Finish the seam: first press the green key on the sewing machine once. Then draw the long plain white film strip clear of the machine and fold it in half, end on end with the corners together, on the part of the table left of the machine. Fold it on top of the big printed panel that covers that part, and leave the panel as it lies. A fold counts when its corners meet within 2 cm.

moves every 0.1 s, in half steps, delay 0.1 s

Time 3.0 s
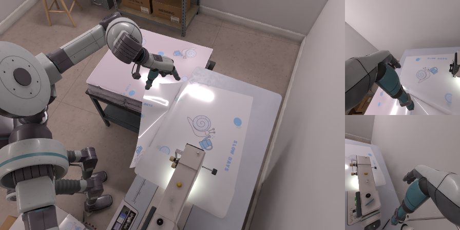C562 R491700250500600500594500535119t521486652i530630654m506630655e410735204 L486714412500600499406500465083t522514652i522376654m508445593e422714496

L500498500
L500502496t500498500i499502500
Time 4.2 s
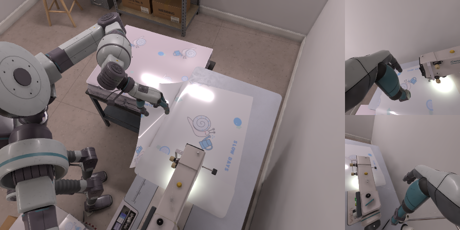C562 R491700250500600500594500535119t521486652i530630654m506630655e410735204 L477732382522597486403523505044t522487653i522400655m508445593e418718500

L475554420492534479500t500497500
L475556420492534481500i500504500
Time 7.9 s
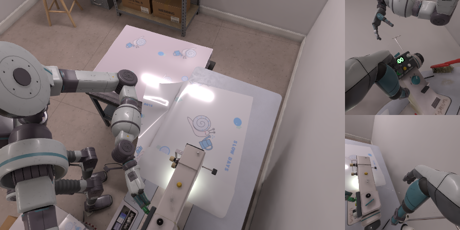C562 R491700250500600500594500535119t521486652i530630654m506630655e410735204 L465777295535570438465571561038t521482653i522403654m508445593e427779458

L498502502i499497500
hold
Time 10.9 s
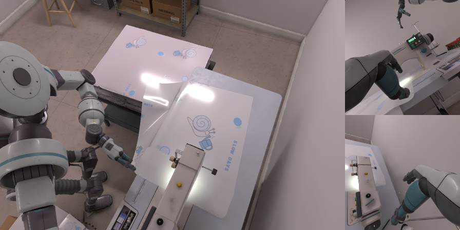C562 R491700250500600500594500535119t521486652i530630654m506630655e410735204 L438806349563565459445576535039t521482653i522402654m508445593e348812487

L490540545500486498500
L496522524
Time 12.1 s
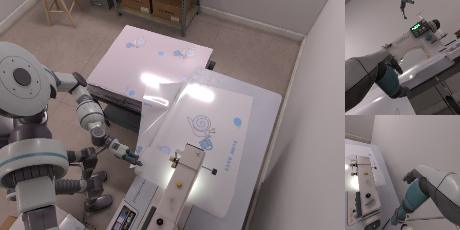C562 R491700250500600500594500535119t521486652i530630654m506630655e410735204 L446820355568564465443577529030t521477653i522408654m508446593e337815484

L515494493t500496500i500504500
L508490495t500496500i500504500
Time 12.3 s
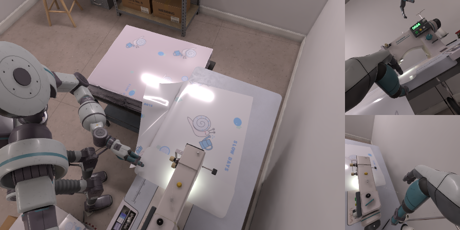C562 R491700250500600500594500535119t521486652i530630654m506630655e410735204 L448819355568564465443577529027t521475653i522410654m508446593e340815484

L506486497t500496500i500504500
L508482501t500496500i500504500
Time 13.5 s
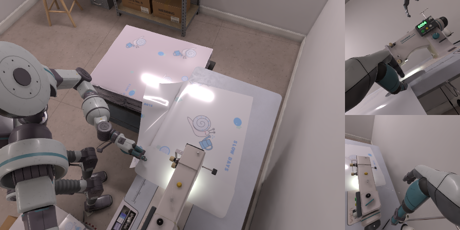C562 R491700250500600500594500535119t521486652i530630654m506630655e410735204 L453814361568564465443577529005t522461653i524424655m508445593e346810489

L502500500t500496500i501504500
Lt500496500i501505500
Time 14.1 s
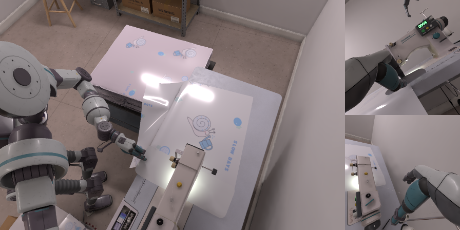C562 R491700250500600500594500535119t521486652i530630654m506630655e410735204 L454814362568564465443577529000t521454653i525432655m508445593e346810490

Lt500495500i501505499
Lt500494500i501506499
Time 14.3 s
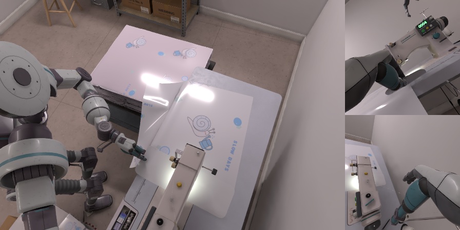C562 R491700250500600500594500535119t521486652i530630654m506630655e410735204 L454814361568564465443577529000t521453654i525434656m508445593e346810490

Lt501495498i501506498
Lt501489496i502511496m500500498
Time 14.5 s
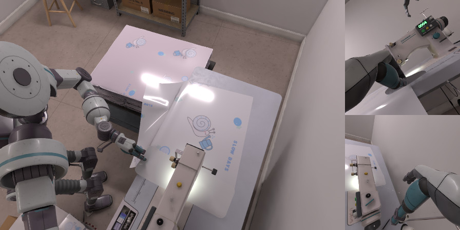C562 R491700250500600500594500535119t521486652i530630654m506630655e410735204 L454814361568564465443577529000t521452655i525434655m508445593e346810490

Lt502485494i503517494m500501496
Lt502482494i503518493
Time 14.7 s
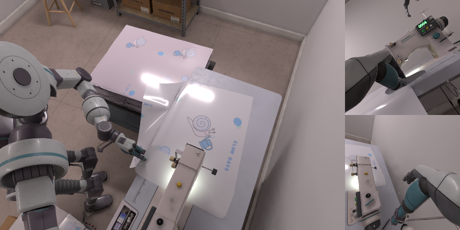C562 R491700250500600500594500535119t521486652i530630654m506630655e410735204 L454814361568564465443577529000t521453654i525435655m508445592e346810490

Lm500500496
Lm500500496
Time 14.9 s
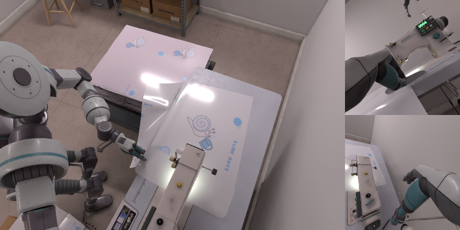C562 R491700250500600500594500535119t521486652i530630654m506630655e410735204 L454814361568564465443577529000t521453654i525436655m508446589e346810490

Lm501500496
L502494500m501500496
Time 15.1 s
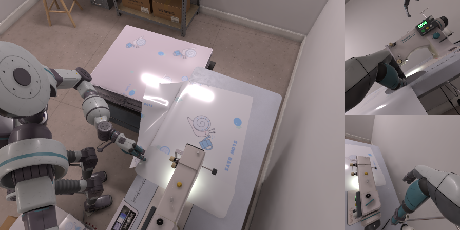C562 R491700250500600500594500535119t521486652i530630654m506630655e410735204 L454814361568564465443577529000t521453654i525436655m508446586e346810490

L504486498502500502500m500500496
L510466497503500508500m500500496
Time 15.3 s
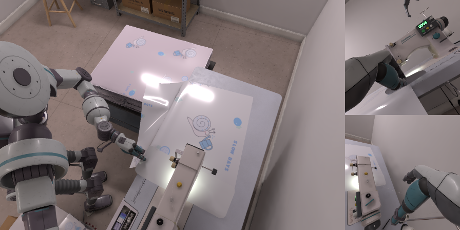C562 R491700250500600500594500535119t521486652i530630654m506630655e410735204 L454813361568564465443577529000t521453654i525436655m509446584e346810490

L519446494507500515500m500500496
L525426490510500519500m500499497
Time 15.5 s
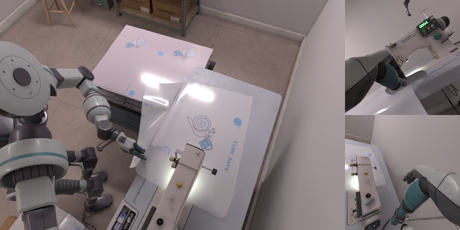C562 R491700250500600500594500535119t521486652i530630654m506630655e410735204 L455809361566567466440574530000t521453654i525436655m509446581e350809490

L529418486514502525500
L529408486514504527500m500499499
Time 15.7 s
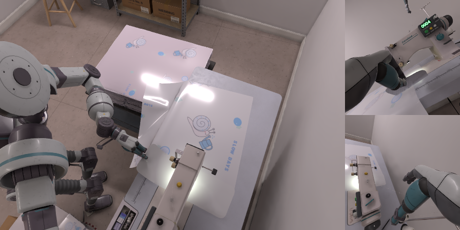C562 R491700250500600500594500535119t521486652i530630654m506630655e410735204 L458802360561573468435569533000t521453654i525436655m509445579e361805492

L531398487516504529500e661416494
L527392488516502527500i503517494e658406487
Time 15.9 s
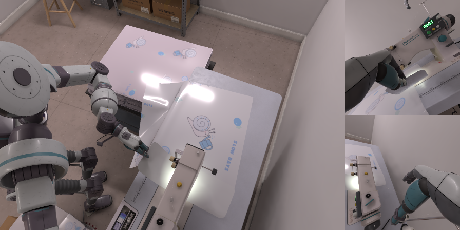C562 R491700250500600500594500535119t521486652i530630654m506630655e410735204 L460793359553580471430560538000t521453654i525436655m509445579e376799492

L523388492514502525500e644402482
L516390495510502521500e620404482
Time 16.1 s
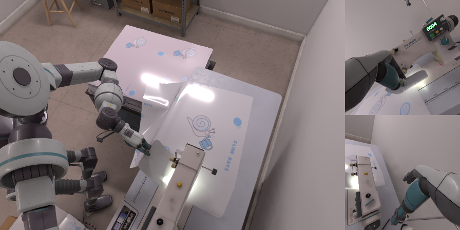C562 R491700250500600500594500535119t521486652i530630654m506630655e410735204 L463782358545586476425551541000t520453654i525436655m509445579e392790490

L512386497509502517500e604402483
L510386499509502515500e592400480
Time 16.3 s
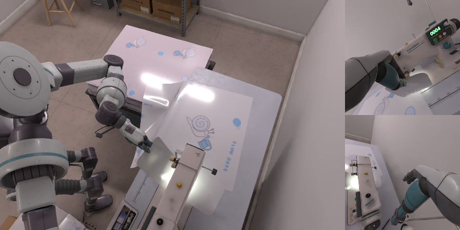C562 R491700250500600500594500535119t521486652i530630654m506630655e410735204 L464770357539589478422545544000t521453654i525437655m509445579e405780488

L510388499507500515500e582400479
L510388499507500515500
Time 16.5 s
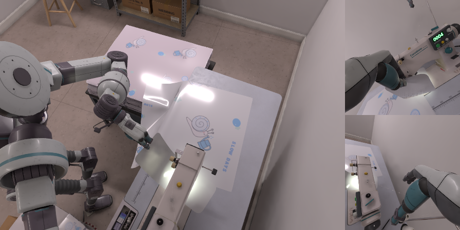C562 R491700250500600500594500535119t521486652i530630654m506630655e410735204 L465758357534592481420539546000t521453654i525437655m509445579e414770486

L512388501507500513500
L512388503507500513500
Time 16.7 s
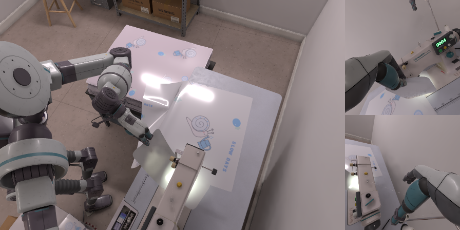C562 R491700250500600500594500535119t521486652i530630654m506630655e410735204 L466747357530594483418534546000t520453654i525437655m509445579e422759484

L513392507507500513500e548402480
L515394515505498510500e535404487
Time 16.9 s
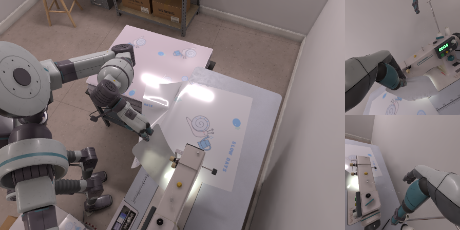C562 R491700250500600500594500535119t521486652i530630654m506630655e410735204 L467736358526596485417530547000t520453654i525437655m509445579e428750481

L518398526505494506500
L519400534504490504500
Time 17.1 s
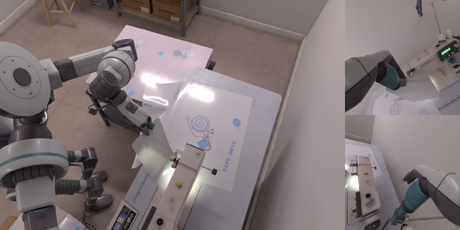C562 R491700250500600500594500535119t521486652i530630654m506630655e410735204 L468725360522597487415526547000t520453654i525437655m509445579e432740480

L521404542502488502500
L524410550500486502500
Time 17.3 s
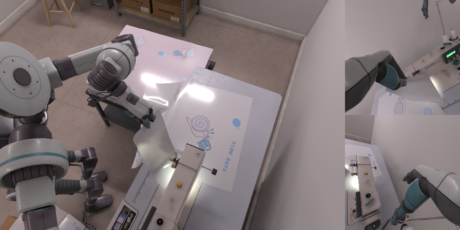C562 R491700250500600500594500535119t521486652i530630654m506630655e410735204 L470715364521597489413524544000t520453654i525437655m509445579e434731479

L527416559500484500500
L531424565500484498500
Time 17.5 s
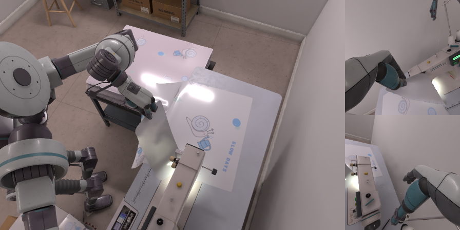C562 R491700250500600500594500535119t521486652i530630654m506630655e410735204 L473706369521597490411523540000t520453654i525437655m509445579e434725480

L532436569502484498500
L538450575502484498500
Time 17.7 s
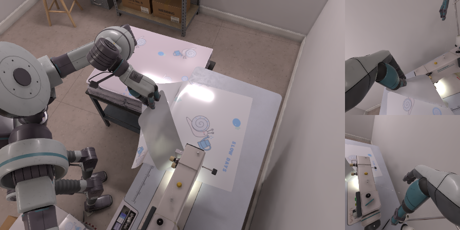C562 R491700250500600500594500535119t521486652i530630654m506630655e410735204 L476698376522597491409524535000t520453654i526437655m509445579e433720483

L541462580502484498500
L547476586502484498500
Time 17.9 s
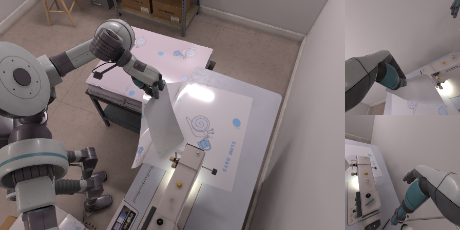C562 R491700250500600500594500535119t521486652i530630654m506630655e410735204 L481693384523597493408524530000t520453654i526437655m509445579e430717486

L549486590502484498500e467494539
L552494593504484498500e464500543
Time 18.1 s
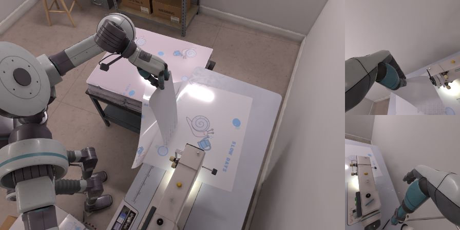C562 R491700250500600500594500535119t521486652i530630654m506630655e410735204 L486691393524597495406524524000t520453654i526437655m509445579e428716489

L552498595504486498500e467504537
L552500593504486500500e469504533
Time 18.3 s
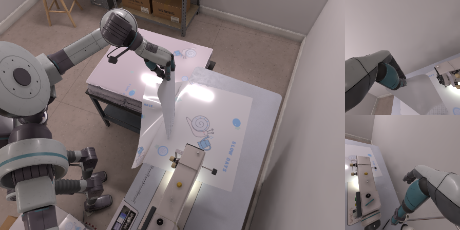C562 R491700250500600500594500535119t521486652i530630654m506630655e410735204 L491690403524597498405524520000t520453654i526437655m509445579e424715494

L554500595504484498500
L549500586504486498500
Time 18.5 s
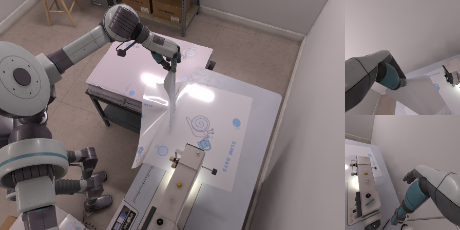C562 R491700250500600500594500535119t521486652i530630654m506630655e410735204 L497690413524597500404524515000t520453654i526437655m509445579e421716497

L538502569502490498500
L524500544502492498500
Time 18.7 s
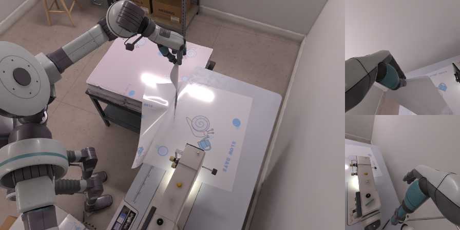C562 R491700250500600500594500535119t521486652i530630654m506630655e410735204 L502690422524597502403524511000t520453654i526437655m509445579e418716500

L512500519
hold
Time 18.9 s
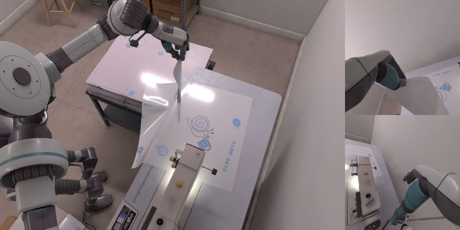C562 R491700250500600500594500535119t521486652i530630654m506630655e410735204 L504690426524597503403524509000t520453654i526437655m509445579e417717501

L500500498
hold
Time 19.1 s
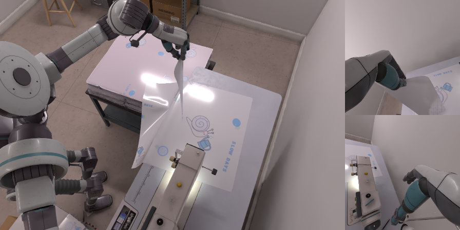C562 R491700250500600500594500535119t521486652i530630654m506630655e410735204 L505690426525597503403524509000t520453654i526437655m509445579e417716501

hold
hold
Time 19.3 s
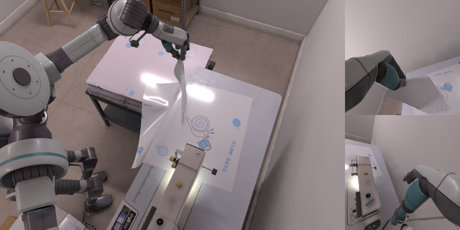C562 R491700250500600500594500535119t521486652i530630654m506630655e410735204 L504690426525597503403524509000t520453654i526437655m509445579e417716501

hold
hold
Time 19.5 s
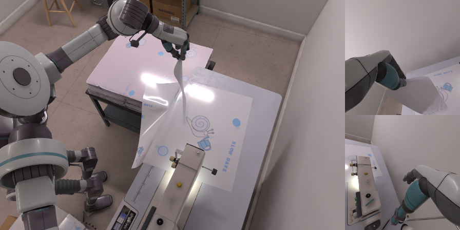C562 R491700250500600500594500535119t521486652i530630654m506630655e410735204 L504690426525597503403524509000t520453654i526437655m509445579e417716501

hold
hold
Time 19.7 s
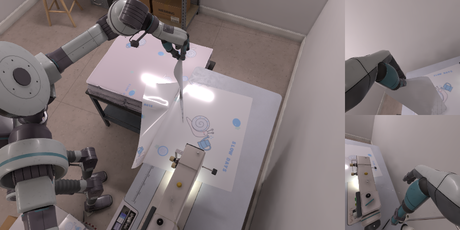C562 R491700250500600500594500535119t521486652i530630654m506630655e410735204 L504690426525597504403524509000t520453654i526437655m509445579e417716501

hold
hold
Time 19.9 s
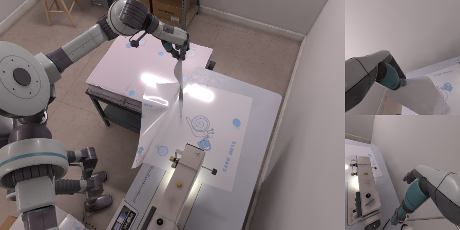C562 R491700250500600500594500535119t521486652i530630654m506630655e410735204 L504690426525597504403524509000t520453654i526437655m509445579e417716501

hold
hold
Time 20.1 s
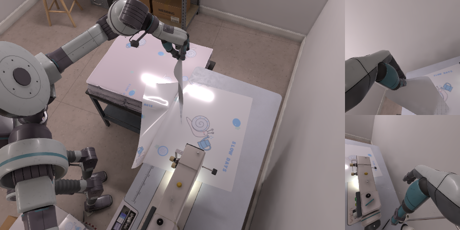C562 R491700250500600500594500535119t521486652i530630654m506630655e410735204 L504690426525597504403524509000t520453654i526437655m509445579e417716501

hold
hold
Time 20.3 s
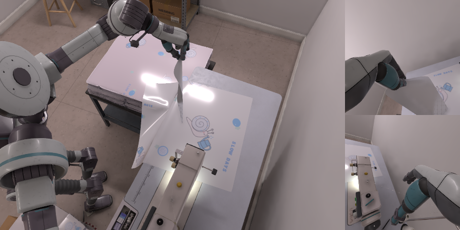C562 R491700250500600500594500535119t521486652i530630654m506630655e410735204 L504690426525597504403524509000t520453654i526437655m509445579e417716501

hold
hold
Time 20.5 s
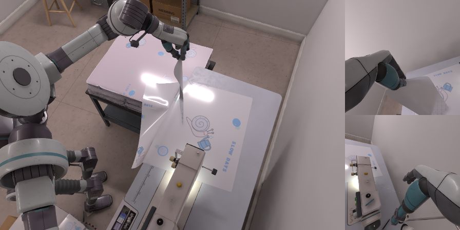C562 R491700250500600500594500535119t521486652i530630654m506630655e410735204 L504690426525597504403524509000t520453654i526437655m509445579e417716501

hold
hold
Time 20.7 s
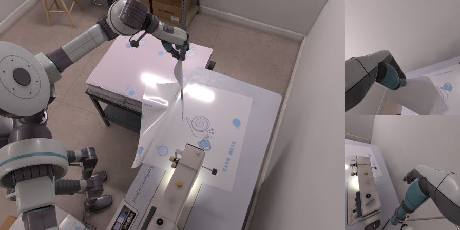C562 R491700250500600500594500535119t521486652i530630654m506630655e410735204 L504690426525597504403524509000t520453654i526437655m509445579e417716501

hold
hold
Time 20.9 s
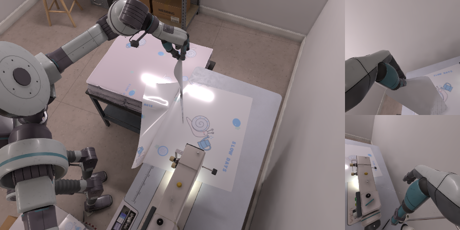C562 R491700250500600500594500535119t521486652i530630654m506630655e410735204 L504690426525597504403524509000t520453654i526437655m509445579e417716501

hold
hold
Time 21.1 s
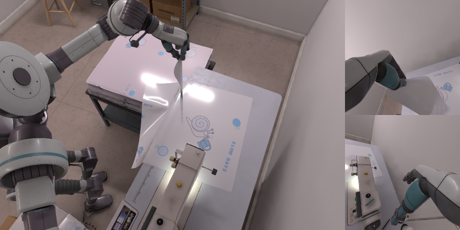C562 R491700250500600500594500535119t521486652i530630654m506630655e410735204 L504690426525597504403524509000t520453654i526437655m509445579e417716501

hold
hold
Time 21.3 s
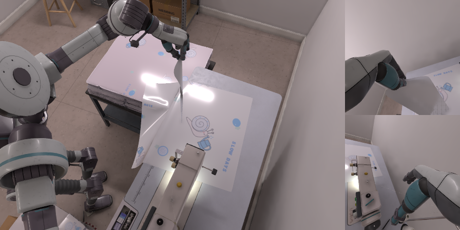C562 R491700250500600500594500535119t521486652i530630654m506630655e410735204 L504690426525597503403524509000t520453654i526437655m509445579e417716501

hold
hold
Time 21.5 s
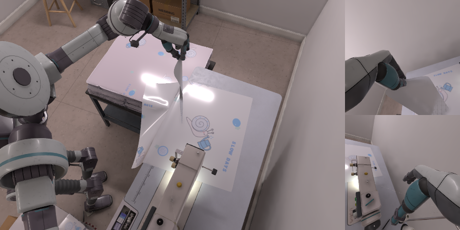C562 R491700250500600500594500535119t521486652i530630654m506630655e410735204 L504690426525597504403524509000t520453654i526437655m509445579e417716501

hold
hold
